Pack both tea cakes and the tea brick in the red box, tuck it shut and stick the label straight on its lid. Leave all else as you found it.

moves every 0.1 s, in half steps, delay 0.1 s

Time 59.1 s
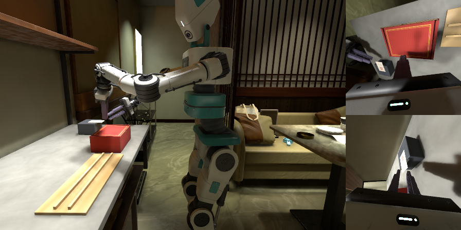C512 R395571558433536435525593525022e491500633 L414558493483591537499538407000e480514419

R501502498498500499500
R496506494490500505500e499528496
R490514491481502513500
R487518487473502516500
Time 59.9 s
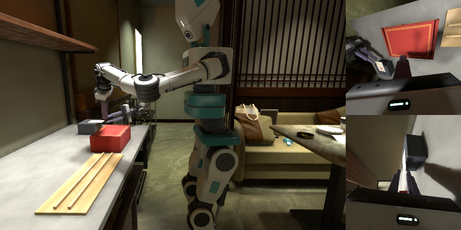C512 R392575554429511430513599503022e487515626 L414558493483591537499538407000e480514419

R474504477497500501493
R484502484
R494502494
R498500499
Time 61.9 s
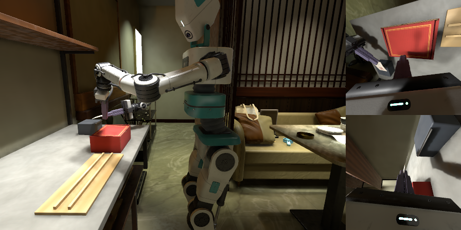C512 R401563532429510430514599500000e489515628 L414558493483591537499538407000e480514419

R560500415501500498500e485522476
R560502415e478522470
R560502415501500498500e475524462
R560502415e471524455
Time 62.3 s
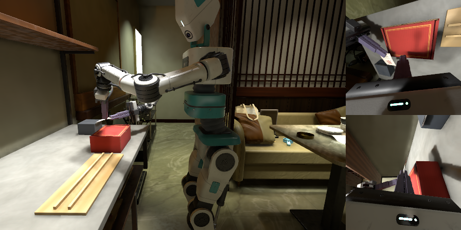C512 R414563513429511430515599500000e486521622 L414558493483591537499538407000e480514419

R559502418501498498500
R547500434
R535500451501500498500
R520500473
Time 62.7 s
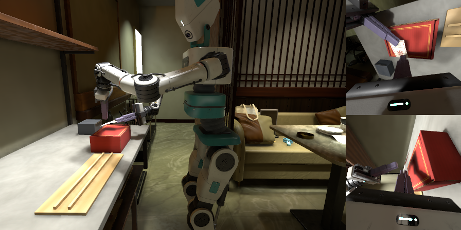C512 R427563496430512430517599500000e481526612 L414558493483591537499538407000e480514419

R508500488
hold
hold
hold
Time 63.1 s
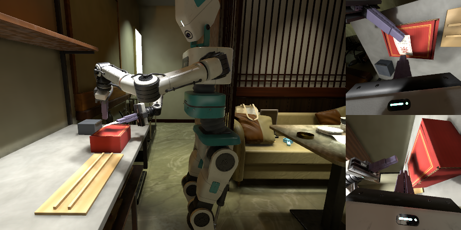C512 R430563492429513430517598500000e480528609 L414558493483591537499538407000e480514419

R500514500 L501516503489500501500
R503526499 L503534505478500501500
R503530499 L502538507475500500500
R502528501500498500500 L503538505477500501500
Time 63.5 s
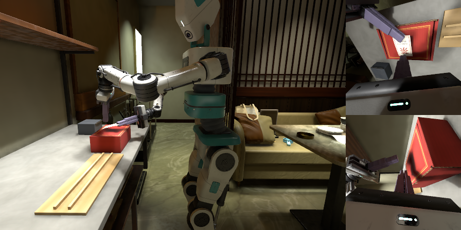C512 R430567492429512430517598500000e481530609 L414563494483594528499528404000e478514421

R502520501e501504496 L503542503483500501500
R500512500e497500497 L501544503492500499500
L500536500496500499500
R500502500 L500524500
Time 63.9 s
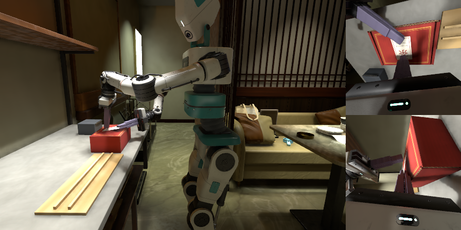C512 R430571492430512430517598500000e481531608 L414572494483597518499518402000e477515427

L499510502
L500506500
hold
hold
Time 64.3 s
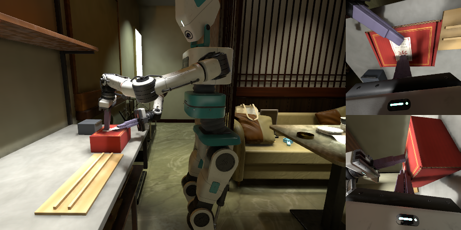C512 R430571492430512430517598500000e481531608 L414573494483597517499517401000e477516428

R501496498500500500513
R501492498
hold
R506496502
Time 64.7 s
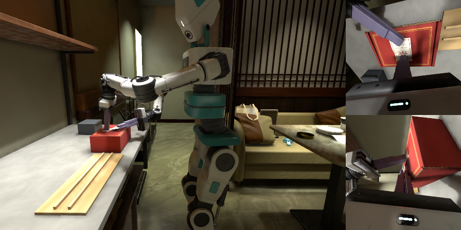C512 R430570492430513430517598500010e481531608 L414573494483597517499517401000e477516428

R515498518
R531496533
R539492542
R541492543 L502502501
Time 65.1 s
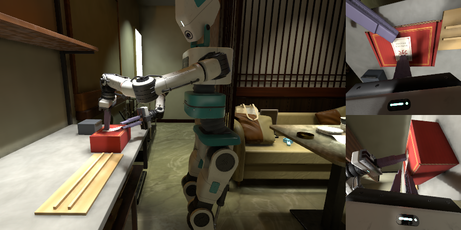C512 R435569497430513430517598500014e483531612 L414573494483597517499517401000e477516428

R546488545e530484544 L508496501
R549486548e531478546 L517490499
R544484544 L526492498
R537486535 L530498499
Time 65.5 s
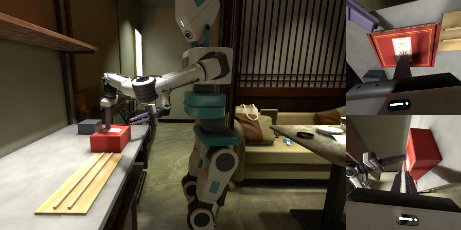C512 R445566507430513430518598500014e490527622 L417572494483597517499517402000e477516427

R522490522 L523508499
R510496509 L515514501
L506512500
R500500500 L504504499
